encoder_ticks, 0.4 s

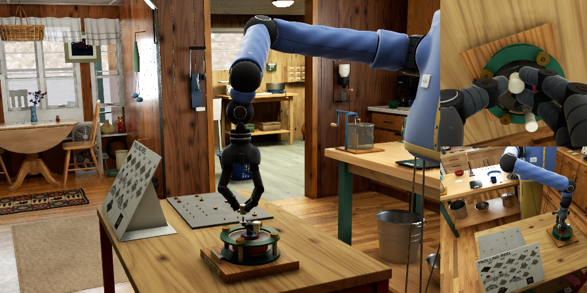R joints 102 12 -113 92 -69 10 -1, 773 62 1002, 0 1 -100, -99 15 0, 9, tips 0 -17 176, 15 16 178, -15 15 178. Torso joints 801. Base. Camera 1014 1394 1396, -13 -98 -17, -99 14 -3
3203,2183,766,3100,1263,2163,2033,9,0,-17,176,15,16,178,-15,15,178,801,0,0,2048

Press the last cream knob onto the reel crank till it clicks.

3198,2181,764,3097,1265,2159,2031,0,0,-7,172,15,8,175,-15,7,175,801,0,0,2048
